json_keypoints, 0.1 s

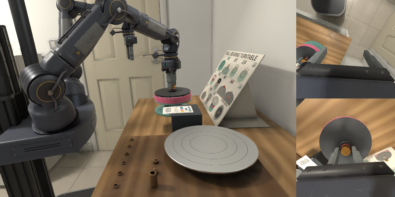R 563 17 133, 0 0 -100, 69 73 0, 37. L 402 264 267, 0 0 -100, 0 100 0, 110. Base. Camera 282 -843 329, 17 95 -28, 98 -20 -8
{"right": {"points": [562.8, 16.7, 252.8, 543.0, -3.9, 132.9, 582.0, 37.4, 132.8]}, "left": {"points": [401.8, 263.9, 386.5, 401.6, 328.8, 266.5, 401.6, 198.8, 266.6]}, "base": [0.0, 0.0, 0.000]}

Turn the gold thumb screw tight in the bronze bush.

{"right": {"points": [563.5, 16.5, 253.0, 556.2, -11.3, 133.1, 570.1, 43.8, 133.0]}, "left": {"points": [401.8, 263.8, 386.5, 401.6, 328.7, 266.5, 401.6, 198.7, 266.6]}, "base": [-0.1, -0.1, 0.000]}
